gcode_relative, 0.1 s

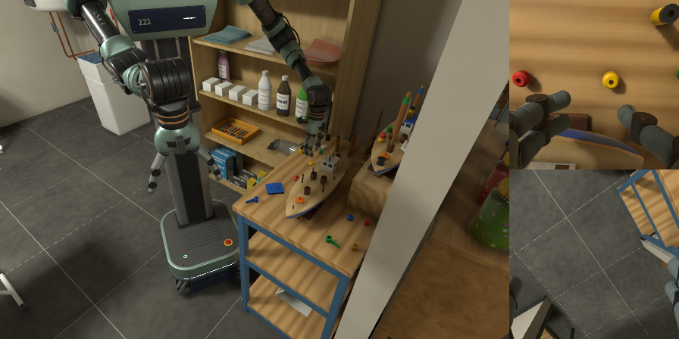R 614 -87 353, 0 0 -100, 0 100 0, 126, tips 0 -75 146, 12 74 147, -12 74 147. L 308 471 93, 6 -1 -100, -47 88 -4, 42, tips 0 30 146, 12 -29 147, -12 -29 147. Base. Camera 1148 -137 785, -73 30 -62, 38 92 0

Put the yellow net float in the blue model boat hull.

T2 G91 G1 X-3.6 Y4.4 Z-12.6 A-0.1 B-0.2 C0.4 S41.8
